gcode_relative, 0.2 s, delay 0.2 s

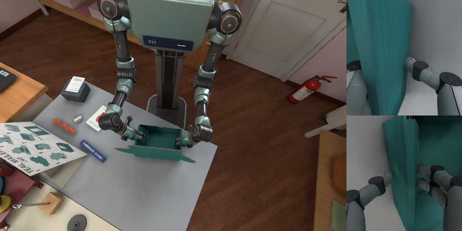R 486 -114 55, 0 42 -91, 0 91 42, 34, tips 0 -25 145, 12 26 147, -12 26 147. L 486 127 23, 2 -33 -94, -1 94 -33, 3, tips 0 7 141, 12 -13 146, -12 -13 146. Base. Camera 740 50 914, -44 2 -90, -10 99 7

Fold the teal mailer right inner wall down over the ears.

T1 G91 G1 X-0.8 Y-1.8 Z-0.5 A-0.3 B-0.3 C0.0 S30.7
T2 G91 G1 X-3.2 Y-1.4 Z-7.0 A-0.4 B0.5 C0.5 S0.0
